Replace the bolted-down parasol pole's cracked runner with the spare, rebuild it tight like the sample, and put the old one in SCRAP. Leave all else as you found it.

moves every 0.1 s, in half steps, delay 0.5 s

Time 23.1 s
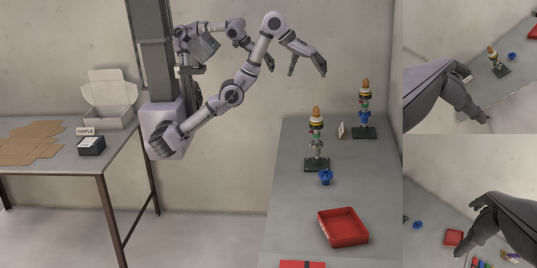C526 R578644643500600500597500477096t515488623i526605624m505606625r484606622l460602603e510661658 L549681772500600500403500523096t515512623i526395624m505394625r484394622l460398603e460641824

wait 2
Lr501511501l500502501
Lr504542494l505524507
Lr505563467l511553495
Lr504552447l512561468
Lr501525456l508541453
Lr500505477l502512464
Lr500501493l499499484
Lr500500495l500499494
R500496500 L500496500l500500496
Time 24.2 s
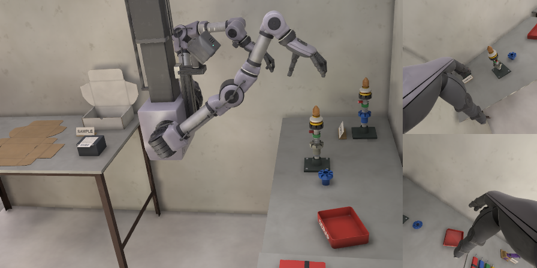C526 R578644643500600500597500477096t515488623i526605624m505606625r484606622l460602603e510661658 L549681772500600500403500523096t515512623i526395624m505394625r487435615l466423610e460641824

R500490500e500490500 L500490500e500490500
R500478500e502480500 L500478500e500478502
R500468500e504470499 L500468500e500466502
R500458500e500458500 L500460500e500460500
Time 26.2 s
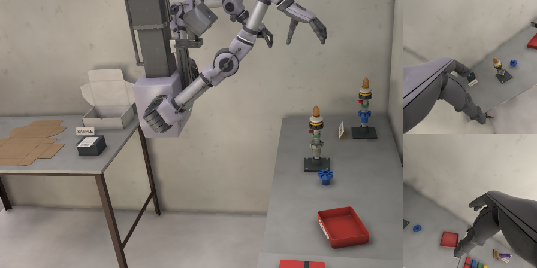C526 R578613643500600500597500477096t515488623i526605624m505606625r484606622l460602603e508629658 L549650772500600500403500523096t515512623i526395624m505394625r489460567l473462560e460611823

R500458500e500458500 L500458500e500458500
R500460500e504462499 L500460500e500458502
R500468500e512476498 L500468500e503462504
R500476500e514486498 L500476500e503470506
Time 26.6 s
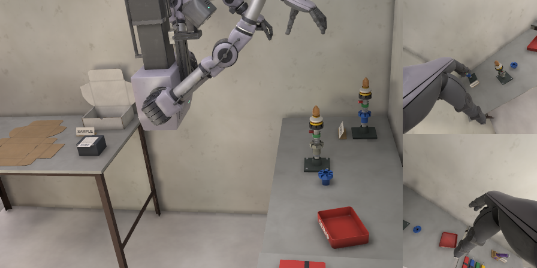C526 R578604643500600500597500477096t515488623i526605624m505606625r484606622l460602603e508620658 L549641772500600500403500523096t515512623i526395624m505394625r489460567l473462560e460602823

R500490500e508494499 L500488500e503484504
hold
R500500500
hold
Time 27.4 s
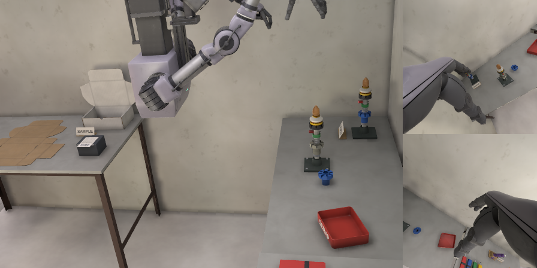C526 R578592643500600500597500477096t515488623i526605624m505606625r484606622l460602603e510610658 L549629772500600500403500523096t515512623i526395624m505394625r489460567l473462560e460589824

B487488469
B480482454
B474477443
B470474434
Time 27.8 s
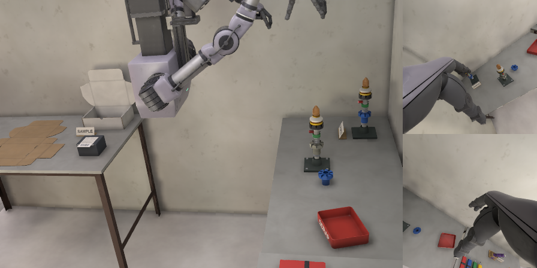C526 R578592643500600500597500477096t515488623i526605624m505606625r484606622l460602603e510609658 L549629772500600500403500523096t515512623i526395624m505394625r489460567l473462560e460590824

B468472428
B467472427
B468473430
B471476436
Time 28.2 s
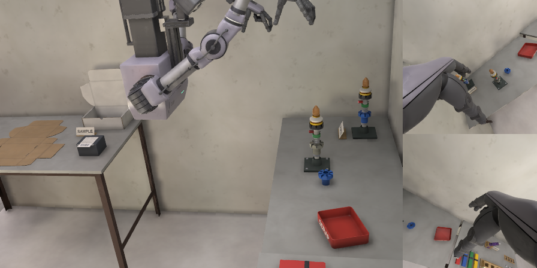C526 R562592625500600500594500467096t515488623i526605624m505606625r484606622l460602603e499609649 L547629756500600500406500533096t515512623i526395624m505394625r489460567l473462560e463589819

B477480446
B483484459
B489490474
B495496489
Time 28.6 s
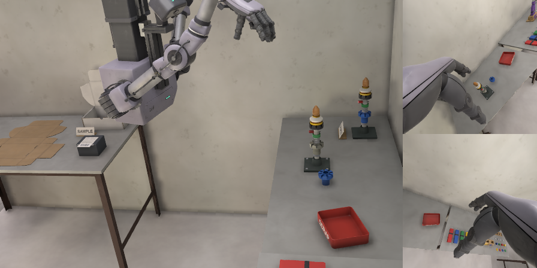C526 R524592593500600500585500448096t515488623i526605624m505606625r484606622l460602603e468609631 L536629725500600500415500552096t515512623i526395624m505394625r489460567l473462560e468589804

hold
hold
hold
hold
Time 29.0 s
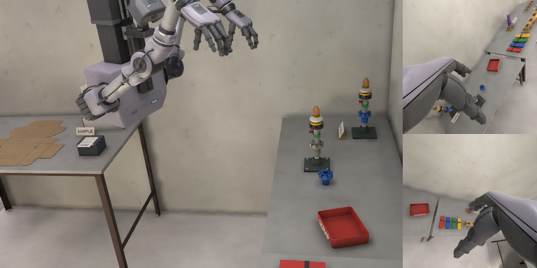C526 R494592576500600500577500436096t515488623i526605624m505606625r484606622l460602603e441610621 L525629705500600500423500564096t515512623i526395624m505394625r489460567l473462560e469589792

hold
L498500498498500500500
L495502493496502503500
L488502486491504507500
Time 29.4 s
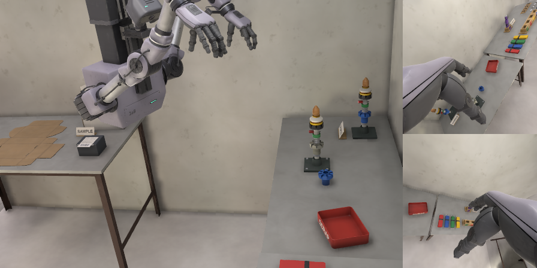C526 R492592576500600500576500435096t515488623i526605624m505606625r484606622l460602603e438609621 L525629704500600500424500565096t515512623i526395624m505394625r489460567l473462560e469589791

L482502476486504512500
L476500471482504517500
L469498464477506520500
L464494459471508524500
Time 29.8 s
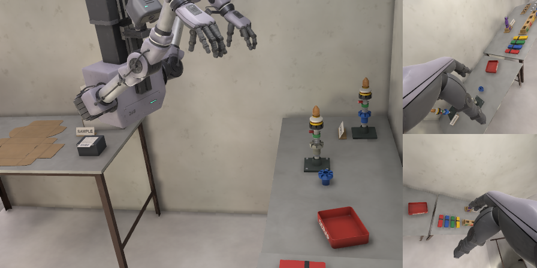C526 R492592576500600500576500435096t515488623i526605624m505606625r484606622l460602603e438609621 L524629704500600499424500565096t515512623i526395624m505394625r489460567l473462560e469590791

L459488455466508529500
L457482454462506534500
L457472454459504538500
L457464456456504543500
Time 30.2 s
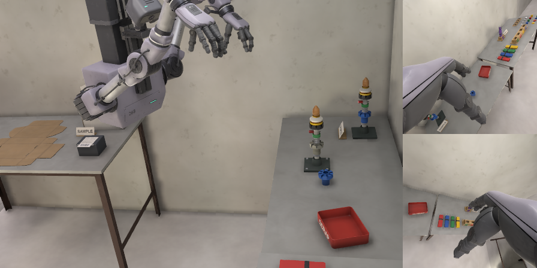C526 R492592576500600500576500435096t515488623i526605624m505606625r484606622l460602603e438609621 L520629698490599489426500567096t515512623i526395624m505394625r489460567l473462560e471591792

L460454461455502549500
L467446466453500553500
L478440473454496559500
L491438479455494567500
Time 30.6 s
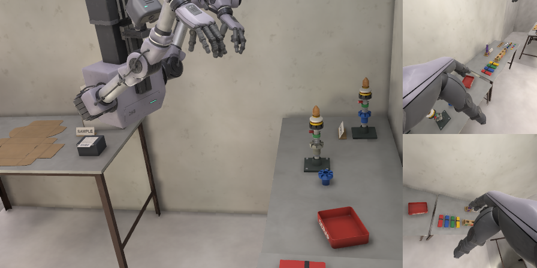C526 R492592576500600500576500435096t515488623i526605624m505606625r484606622l460602603e438609621 L510626687468588466429502571096t515512623i526395624m505394625r489460567l473462560e477596795

L506440487456492571500
L521446493459492577500
L536458499465490580500
L549476501472490585500
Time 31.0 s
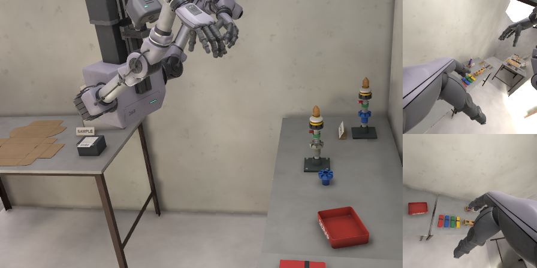C526 R492592576500600500576500435096t515488623i526605624m505606625r484606622l460602603e438609621 L501614678441555441430500571096t515512623i526395624m505394625r489460567l473462560e484604798

L561494501477488592500
L577514501484488597500
L606532505489482609500
L648548517493472622500
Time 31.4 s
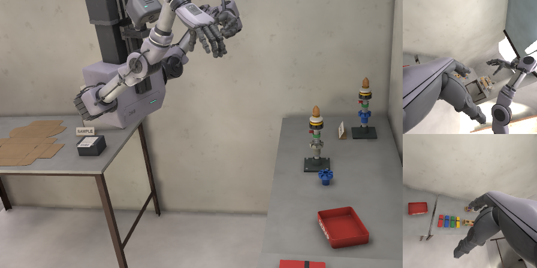C526 R492592576500600500576500435096t515488623i526605624m505606625r484606622l460602603e438609621 L503599675430499429430482569096t515512623i526395624m505394625r489460567l473462560e492616801

L687558536495464632500
L705568559491458635500
L702574580485454632500
L696578601476450627500e528584470
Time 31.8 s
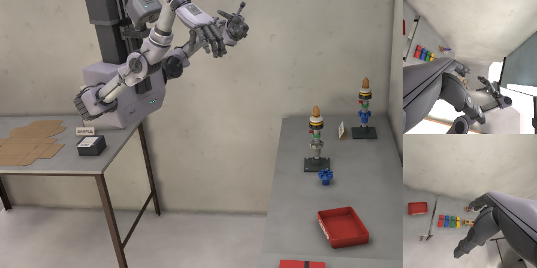C526 R492592576500600500576500435096t515488623i526605624m505606625r484606622l460602603e438609621 L519597676457446428449449569096t515512623i526395624m505394625r489460567l473462560e500632803

L696576623466446616500e532590455
L681576632460442603500e538590438
L660584626459442593500e540578426
L635602610461444591500e540566415
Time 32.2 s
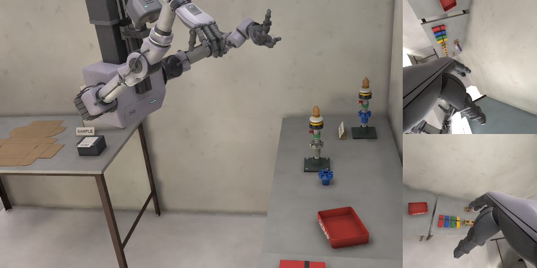C526 R492592576500600500576500435096t515488623i526605624m505606625r484606622l460602603e438609621 L561610685537438431496425566096t515512623i526395624m505394625r489460567l473462560e506651801

L607624582461450593500
L575634546465456590500
L547638515468462589500
L521632493474466587500
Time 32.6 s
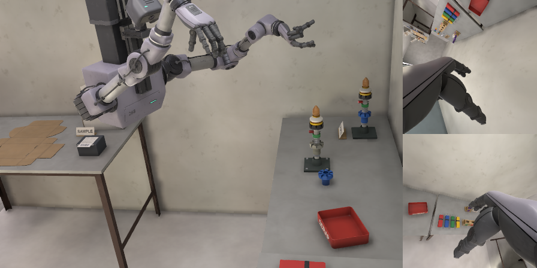C526 R492592576500600500576500435096t515488623i526605624m505606625r484606622l460602603e438609621 L602629710593482467521452585096t515512623i526395624m505394625r489460567l473462560e513669792

L501618478481472581500
L486594476489478574500
L477568483495486563500
L473548492500494553500
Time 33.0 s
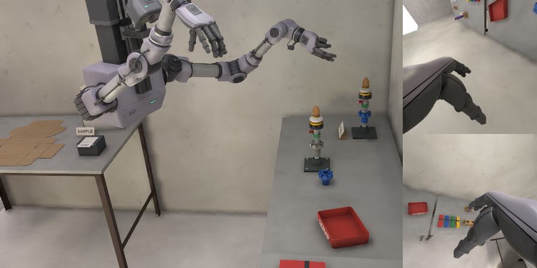C526 R492592576500600500576500435096t515488623i526605624m505606625r484606622l460602603e438609621 L622658725591542495510489599096t515512623i526395624m505394625r489460567l473462560e521680774

L472530502502500544500
L469520507501504538500
L469512507501506534500
L469508507500506530500
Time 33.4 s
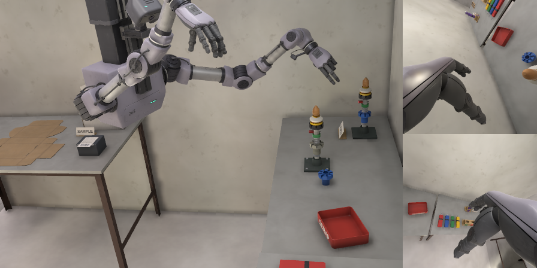C526 R492592576500600500576500435096t515488623i526605624m505606625r484606622l460602603e438609621 L620683721553585500494503600096t515512623i526395624m505394625r489460567l473462560e526682755

L472504504501506524500
L476502501501506522500
L478500501501506518500
L484498500500504514500
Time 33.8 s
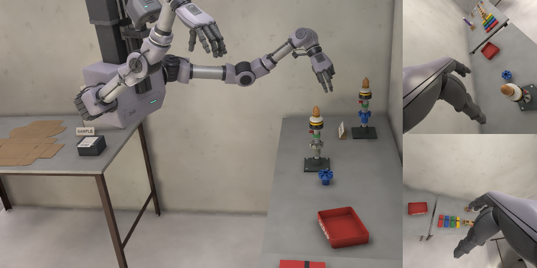C526 R492592576500600500576500435096t515488623i526605624m505606625r484606622l460602603e438609621 L612690721524597501494501600096t515512623i526395624m505394625r489460567l473462560e529675747

L488500502499502508500
L494500499499502504500
hold
L500498500
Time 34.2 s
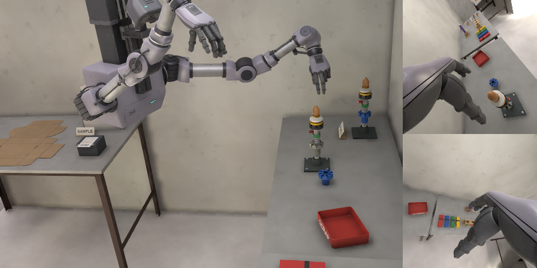C526 R492592576500600500576500435096t515488623i526605624m505606625r484606622l460602603e438609621 L606691721506600500499500600096t515512623i526395624m505394625r489460567l473462560e531669744

hold
hold
hold
L500504500
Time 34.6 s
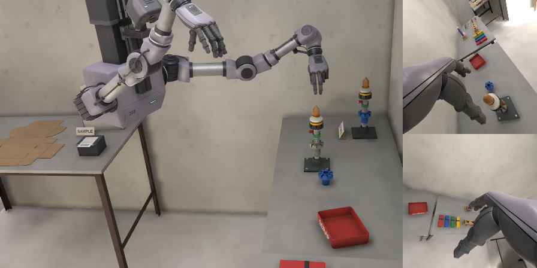C526 R492592576500600500576500435096t515488623i526605624m505606625r484606622l460602603e438609621 L603691721500600500501500600096t515512623i526395624m505394625r489460567l473462560e531667743

L500516500t500497501i500503501m500504500
L500532500502500500500t500493501i499507501m500507500
L500550500t500490501i499510501m500510500
L500562500t500489501i499511500m500511500
L500554502t500489500i499510500m500511500
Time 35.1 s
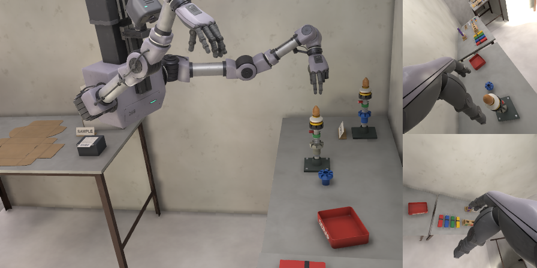C526 R492592576500600500576500435096t515488623i526605624m505606625r484606622l460602603e438609621 L603691721500600500501500600096t515512623i526395624m505394625r489460567l473462560e531666743

L500538502t500489500i499510500m500511500
L500520500t500489500i499510500m500511500
Lt500489500i499510500m500511500
Lt500495500i500501500m500502500r500500499
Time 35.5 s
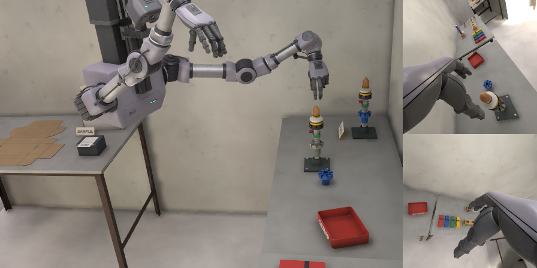C526 R492592576500600500576500435096t515488623i526605624m505606625r484606622l460602603e438609621 L603699721500600501501499600086t515504624i525404626m505402625r489460567l473462560e530671744

Lt501479497i499509499m500509498r500500497l500500498
Lt500501500i500502500m500502500r500500499l500501500
Lt499500500i500504500m500503500r500500501l500500501
L500502500t499506501l500500501
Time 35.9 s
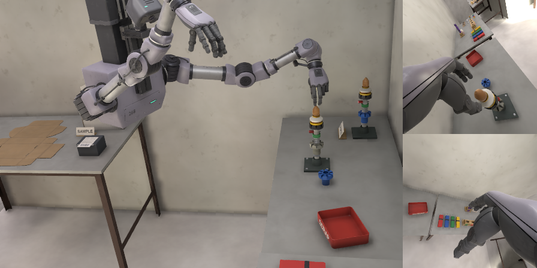C526 R492592576500600500576500435096t515488623i526605624m505606625r484606622l460602603e438609621 L603706722500600500501500600060t515491625i524416626m505416625r489460567l473462560e529676745

L502516500r500500501
L504534497
L504546497498500500500
L502550500t500498500i500502500m500501500
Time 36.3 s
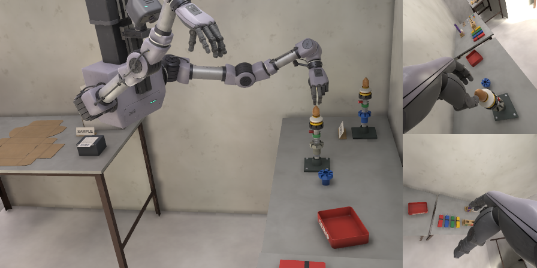C526 R492592576500600500576500435096t515488623i526605624m505606625r484606622l460602603e438609621 L603706722500600500501500600042t516480624i523423625m505423625r489460565l473463559e529676745

L502540500t500495500i499506500m500505500
L500528500t500491500i499509500m500508500
Lt500489500i499511500m500510500
L500504500t500489500i499506500m500511500
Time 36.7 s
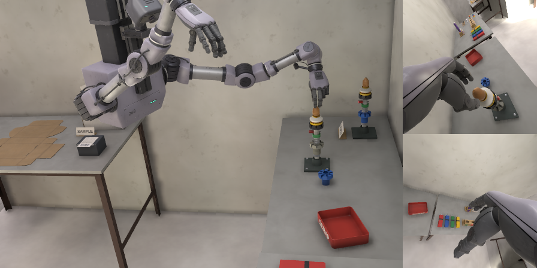C526 R492592576500600500576500435096t515488623i526605624m505606625r484606622l460602603e438609621 L604711721500600500501500600046t515484625i523423626m505422625r489460566l473463560e529677745

Lt500496500i499506500m500505500
Lt500499499i500503499m500499500
Lt502481494i499512497m500507497r500500498l500500499
Lt504463484i498520493m500516493r500500497l500500497
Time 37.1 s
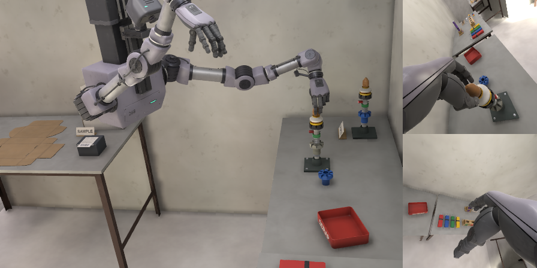C526 R492592576500600500576500435096t515488623i526605624m505606625r484606622l460602603e438609621 L604719721500600500501500600034t515478625i523430626m505428625r489460566l473463560e528679745

Lt507451474i498526489m500523489
Li498527489r500500497
Li498528488m500522489r500500497l500500498
L500498498500498500500t507454475i498527489l500500498
L500500498500494500500t506457478i498525490m500520490r500500497l500500498
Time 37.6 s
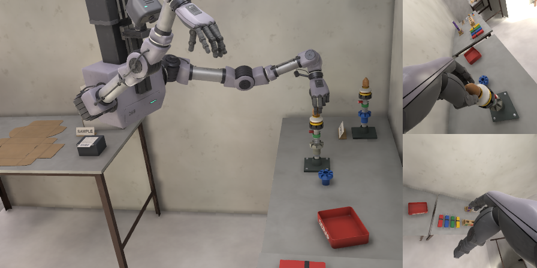C526 R492592576500600500576500435096t515488623i526605624m505606625r484606622l460602603e438609621 L604719721500600500501500600025t515474624i522434626m505433625r489460566l473463559e528679745

L502500500500484500500t506460481i498523491m500518491l500500498
L502500500500478500500t506464484i498521493m500516493r500499497l500499498
L502500500500474500500t506466486i498519493m500515493l500499498
L504500499500472500500t507468488i499518494m500514494r500499498l500499498
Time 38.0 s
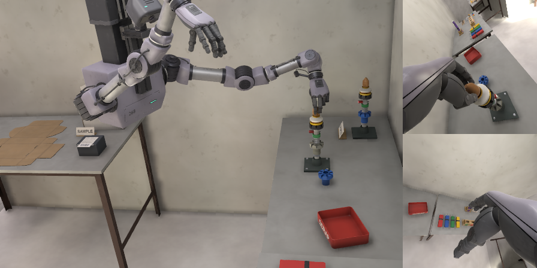C526 R492592576500600500576500435096t515488623i526605624m505606625r484606622l460602603e438609621 L604719721500600500501500600022t514472624i522434626m505435625r489460562l473463556e528679745

L504500499500470500500t509470489i499517495m500514495r500499498
L504500499500470498500t510471489i499515495m500513495l500499499
L504500501500466498500t511471490r500499499l500499499
L504500501500464500500t511472490i499514495m500512495r500498499
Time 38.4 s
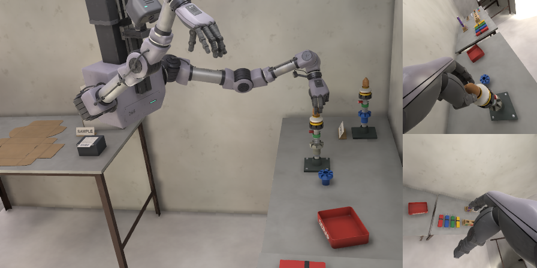C526 R492592576500600500576500435096t515488623i526605624m505606625r484606622l460602603e438609621 L604719721500600500491500600022t512472624i522435626m505434625r489460559l473462554e526684749

L504500501500454500500t511471490l500499499
L504500501500442500500t510470489i499515495m500513495r500499500
L502500502500420500500t509467487i499517494m500514494
L502500500500398500500t506465485i498520493m500514494
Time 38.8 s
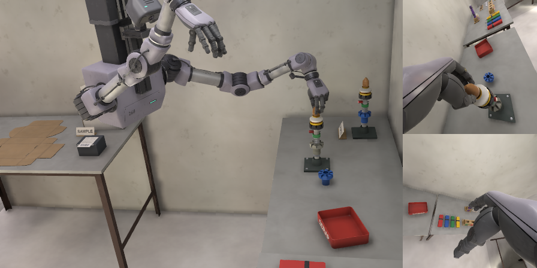C526 R492592576500600500576500435096t515488623i526605624m505606625r484606622l460602603e438609621 L604719721500600500471500596023t510473624i522436626m505434625r488458556l473461552e523690755

L500500500500390498500t504463484i498521492m500515493
L500500500500390498500
L500500500500388500500
L502500500502388502500
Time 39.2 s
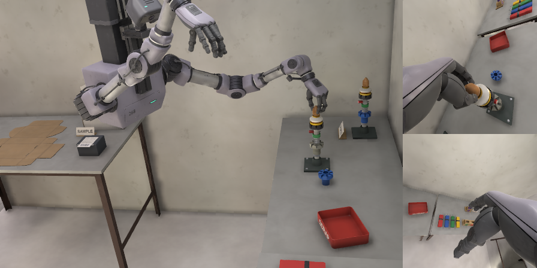C526 R492592576500600500576500435096t515488623i526605624m505606625r484606622l460602603e438609621 L604718721500600500442500582023t515473624i522434626m505435625r488457555l472460551e518696762

L502500500502386502500
L500500500502388500500
L500500500502388500500t504464485i498520493m500514494
L500500500502390502500
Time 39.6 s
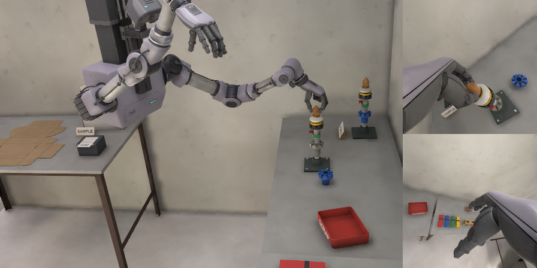C526 R492592576500600500576500435096t515488623i526605624m505606625r484606622l460602603e438609621 L604718721500600499402500518023t517472624i522434626m505435625r488457556l472460551e513706756

L500500500502408502500
L500500500502426502500t504465485i498519493
L500500502500436502500
L500500502500450502500t504466486m500513494
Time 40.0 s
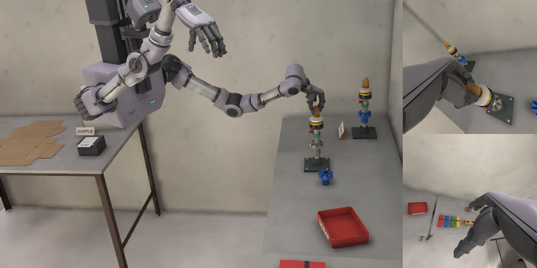C526 R492592576500600500576500435096t515488623i526605624m505606625r484606622l460602603e438609621 L604718721501600499420500440023t517473624i522435626m505436624r488457556l472460551e515706732

L500500502500476500500
L498500502500494500500
hold
hold
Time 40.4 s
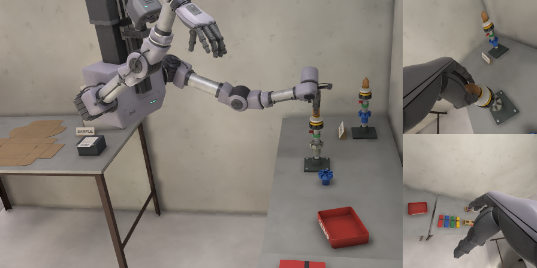C526 R492592576500600500576500435096t515488623i526605624m505606625r484606622l460602603e438609621 L604718721501600500477500403023t516473624i522434626m505435625r488457556l472460551e521690716

L498500502500498500500t502482495i499510498m500507498
Lt499500500i500501500m500501500
L500500502500502502500t500501500i500499500m500499500
L500500502500512502500
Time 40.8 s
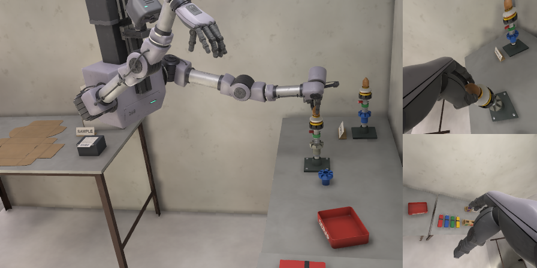C526 R492592576500600500576500435096t515488623i526605624m505606625r484606622l460602603e438609621 L604718721501600500499500400023t515473624i522435626m505435625r488457556l472460551e524678712

L500500500500536500500t500499500i500499500m500498500
L498502500500558500500t500499500i500498500
L498502500500570500500t500504500i500495500m500495500
L500502500500584500500t500505499i501495500m500494500r500502504l500501504
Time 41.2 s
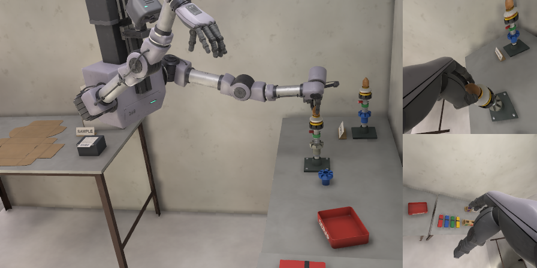C526 R492592576500600500576500435096t515488623i526605624m505606625r484606622l460602603e438609621 L604718721501600500501500400024t515474625i522434626m505435625r488457556l472460551e524678712

L500500502500596500500t500504499m500496500r500501505l501503505
L500500502500602500500t500501499r500501505l501502506
L500498500500606500500t500499500r500501505l500501505
L502498498498604500500r500501505l500500504
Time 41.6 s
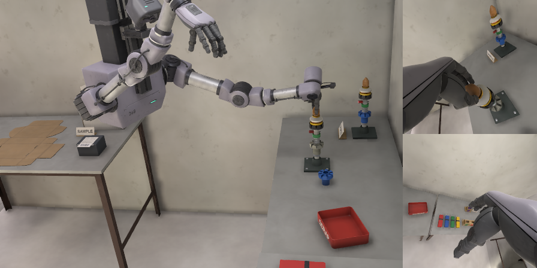C526 R492592576500600500576500435096t515488623i526605624m505606625r484606622l460602603e438609621 L604718721500600500476500403028t515476625i522433626m505433625r488457556l472460551e521689716

L502498500498604500500r500501504
L502498500498604500500t500499500
L500498500496604501500r500501501
L500498500496604501500
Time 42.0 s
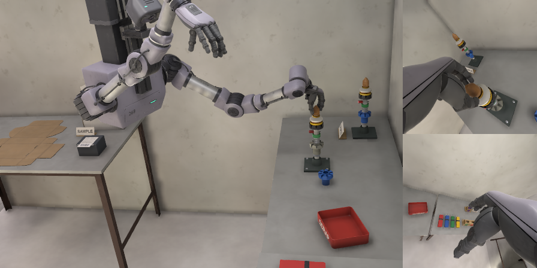C526 R492592576500600500576500435096t515488623i526605624m505606625r484606622l460602603e438609621 L604719722500600501420500440037t515480624i523428626m505428625r488458560l473462555e515706731

L502498502496604501500
L502498500496604501500
L502498500498602500500t500499500i500504499m500501500
L502498500498590500500t500496500i499507499m500504500
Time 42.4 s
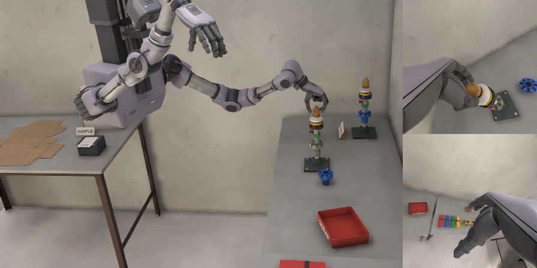C526 R492592576500600500576500435096t515488623i526605624m505606625r484606622l460602603e438609621 L604719722500600502401500513036t515479624i523428626m505428625r489459565l473462559e513707753

L502498500498572500500m500504500
L500498500500564500500t500496500m500504500
L498498498500542500500t500496500i500499500m500503500
L500498498500510500500t500498500i500502500m500501500
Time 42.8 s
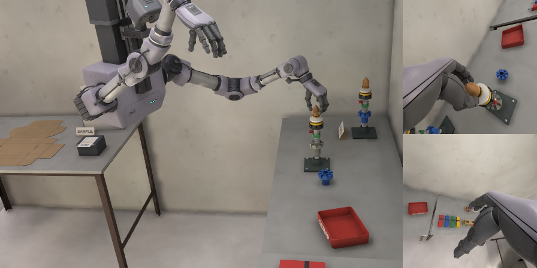C526 R492592576500600500576500435096t515488623i526605624m505606625r484606622l460602603e438609621 L604719721500600501438499579036t515479624i523428626m505428625r489460566l473462559e517697762

L501502504502474500500t501490498i500504499m500503499r500500498l500500498
L500502502502446500500t501483495i499509498m500506497r500500497
L498502500500430500500t502482494i499510497m500507497l500500497
L500502500500414500500t502481495i499512497m500509497r500500497
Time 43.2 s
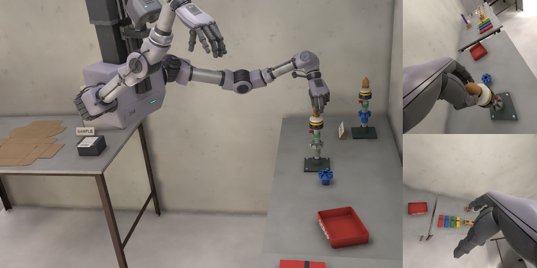C526 R492592576500600500576500435096t515488623i526605624m505606625r484606622l460602603e438609621 L604719721500600499493501600028t515475624i522432625m505432625r489460566l473462559e527683748

L500500498500402500500t503482495r500500497l500500498
L500500498498396500500m500508498l500500498
L500502500498394498500r500500497l500500498
L500502500500392498500
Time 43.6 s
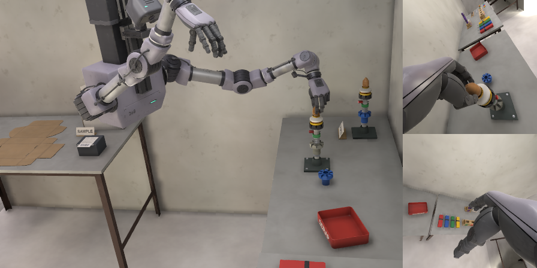C526 R492592576500600500576500435096t515488623i526605624m505606625r484606622l460602603e438609621 L604718721500600500480500598025t515473624i522433625m505434624r489460564l473462558e524687752

L500502500500394500500t503482495i499510497m500506498r500499497l500499498
L500502500500396500500
L500500500502394500500t503483496r500499498l500499498
L502500498502394502500t503484496i499509498m500505498r500499499l500499498
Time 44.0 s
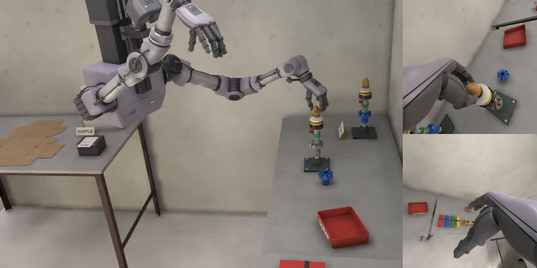C526 R492592576500600500576500435096t515488623i526605624m505606625r484606622l460602603e438609621 L604718721499600500423499564023t514473624i522433625m505435624r489460561l473462555e516699763

L502502498502394502500r500499499
L500502500502394502500i499508498r500498499l500499499
L500500500502398502500t503487497i499506498m500503499r500499499
L500500500504410501500t501495499i500502499m500501499r500501500
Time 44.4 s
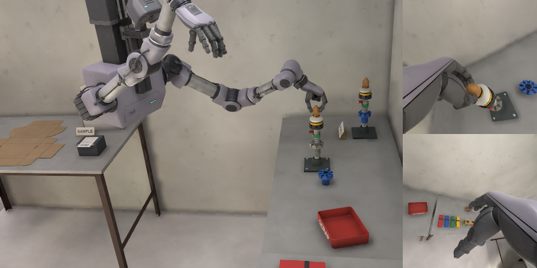C526 R492592576500600500576500435096t515488623i526605624m505606625r484606622l460602603e438609621 L604718722500600499400500491023t514473624i522434625m505436625r488459558l473462553e513708749

L502500500504426501500t500501500i500499500m500499500l500501500
L502500500502434502500r500501501
L500500500500456500500t501500500i500499500
L498498498500484500500t501500500i500498500m500499500
